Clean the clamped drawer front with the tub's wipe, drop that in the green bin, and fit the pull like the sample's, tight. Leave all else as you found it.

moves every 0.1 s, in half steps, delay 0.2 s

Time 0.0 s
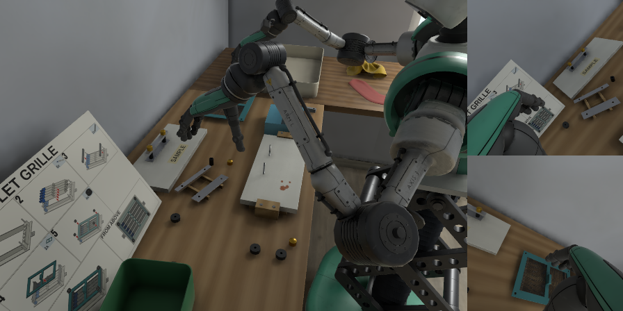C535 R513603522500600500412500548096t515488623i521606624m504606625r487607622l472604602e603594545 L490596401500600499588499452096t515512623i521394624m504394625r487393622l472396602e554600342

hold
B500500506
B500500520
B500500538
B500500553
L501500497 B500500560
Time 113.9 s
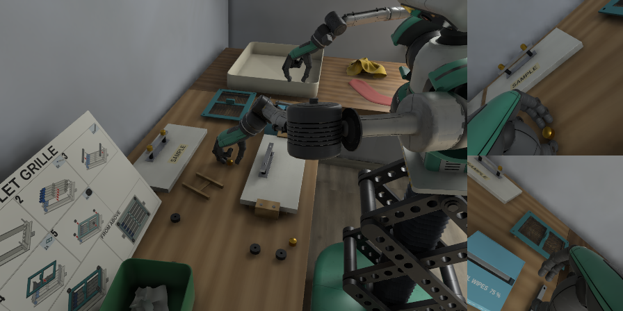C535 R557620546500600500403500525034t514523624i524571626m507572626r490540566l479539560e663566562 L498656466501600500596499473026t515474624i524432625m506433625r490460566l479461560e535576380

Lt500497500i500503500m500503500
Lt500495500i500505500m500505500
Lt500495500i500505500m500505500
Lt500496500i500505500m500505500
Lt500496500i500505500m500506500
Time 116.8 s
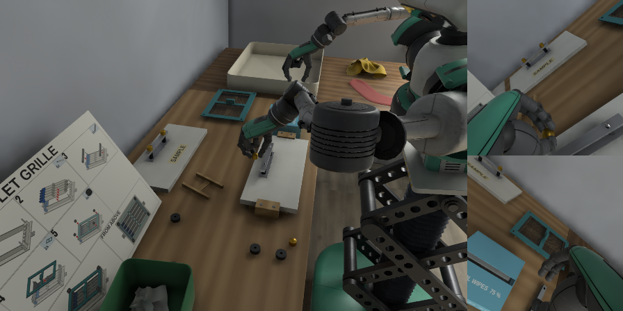C535 R557620545500600500403500525034t514523624i524571626m507572626r490540566l479539560e663565562 L517637449500600501596500473009t516467624i524446625m506440625r490458556l478458551e541566358

hold
hold
hold
L503508505496500500500
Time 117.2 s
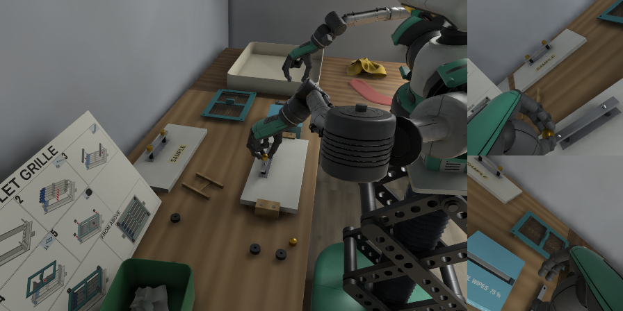C535 R557620545500600500403500525034t514523624i524571626m507572626r490540566l479539560e663566562 L522635444501600500596499473008t515467624i524446625m506440625r490457556l478458551e543566353

L505518509
L503520510496500500500
L500514504
L500512500i499502499m500508496
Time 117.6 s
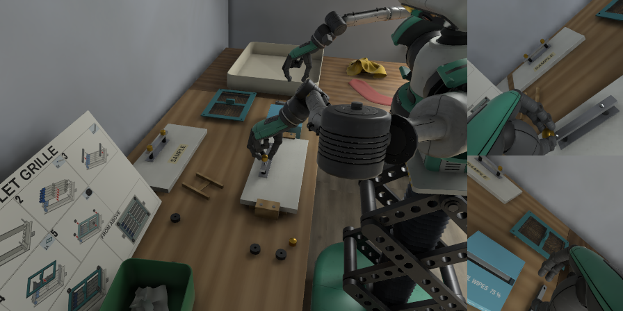C535 R557620545500600500403500525034t514523624i524571626m507572626r490540566l479539560e663566562 L522636445501600498596499473008t515467624i524446625m506440625r490457556l478458551e542566356

L501512497
L502510499
L500510500
hold
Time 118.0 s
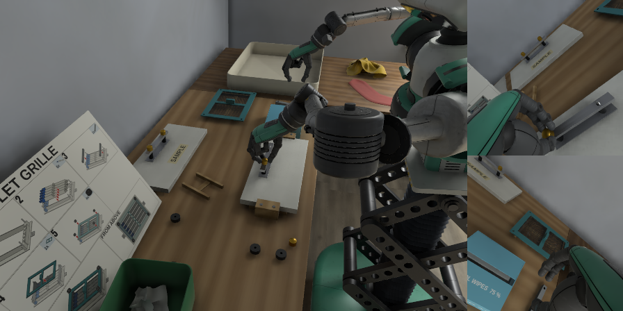C535 R557620545500600500403500525034t514523624i524571626m507572626r490540566l479539560e663566562 L522640445501600497596498473009t515467624i523446625m506440625r490457556l478458551e541567357

hold
hold
L502502499502524499500t499488497m500509497e510494482
L502502499502552499500t499484495i499504499m500511496
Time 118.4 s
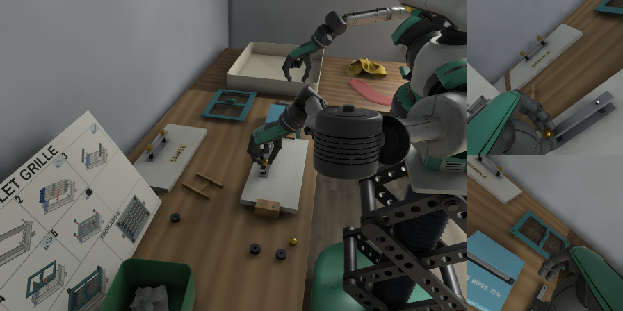C535 R557620546500600500403500525034t514523624i524571626m507572626r490540566l479539560e663566562 L522641446501600497596499473008t515467624i523446625m506441625r490457556l478458551e541568357

L503502498501576497500t499484494m500511495
L503502498498590497500t499483494e529488452
L502502496501590497500i500504499e524476467
L502500499501580497500
